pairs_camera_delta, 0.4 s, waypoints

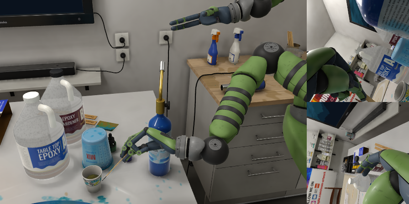R 109 -257 875, -76 32 -57, -59 3 80, 118, tips 15 -28 141, 23 110 144, 6 110 144. L -77 164 813, -83 54 11, 52 84 -15, 0, tips 17 -42 145, 15 -54 144, 7 -33 71. Camera 722, 0 -86 -50

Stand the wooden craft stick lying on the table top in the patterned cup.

R: position x=+0 y=+0 z=+0 rotation rx=+0.1 ry=+0.0 rz=+0.0 | L: position x=-78 y=-44 z=+35 rotation rx=-4.5 ry=+27.1 rz=-9.2 thumb thumb_x=-1 thumb_y=-7 thumb_z=-1 index index_x=+1 index_y=+11 index_z=-4 middle middle_x=+0 middle_y=+0 middle_z=-2
